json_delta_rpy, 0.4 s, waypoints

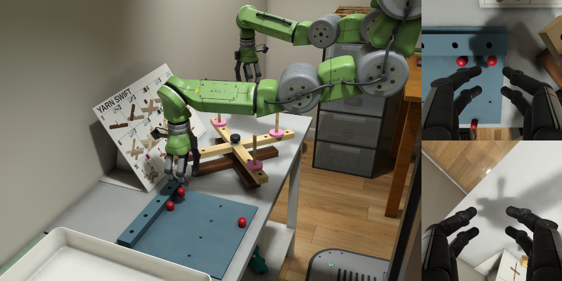R 557 -333 145, 0 0 -100, -72 70 0, 45, tips 19 -30 147, 18 30 147, -18 30 146, -18 -30 146. L 570 257 82, 0 0 -100, -8 -100 0, 31, tips 18 24 147, 18 -24 147, -18 -24 147, -18 23 146. Base. Camera 143 1050 703, 34 -80 -49, -93 -36 -5

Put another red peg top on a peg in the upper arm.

{"right": {"position": {"x": 0.1, "y": 0.0, "z": -0.1}, "rotation": {"roll": 0.1, "pitch": 0.0, "yaw": 0.0}, "index": {"index_x": 0.0, "index_y": 0.2, "index_z": 0.1}, "middle": {"middle_x": 0.0, "middle_y": -0.1, "middle_z": 0.1}, "ring": {"ring_x": 0.0, "ring_y": -0.7, "ring_z": 0.1}}, "left": {"position": {"x": -1.5, "y": -0.1, "z": -56.9}, "thumb": {"thumb_x": 0.1, "thumb_y": 0.5, "thumb_z": 0.0}, "index": {"index_x": 0.0, "index_y": -0.3, "index_z": -0.1}, "middle": {"middle_x": 0.0, "middle_y": 0.4, "middle_z": 0.2}, "ring": {"ring_x": 0.0, "ring_y": -0.1, "ring_z": -0.1}}, "base": {"forward": 0.1, "left": 0.0, "turn_left": 0.0}}
